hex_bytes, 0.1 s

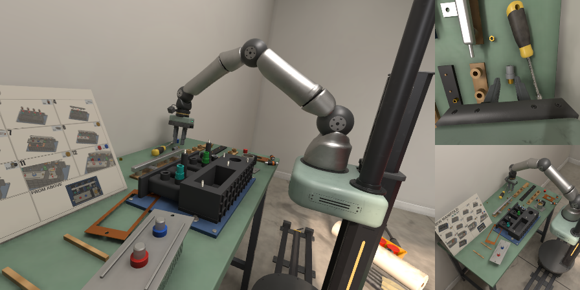R -155 267 987, -5 99 -13, -92 1 39, 30. Base. Camera 311, 3 26 97, 99 -12 0

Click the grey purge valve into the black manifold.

85B7F97CD7FE5E8807B99800800800
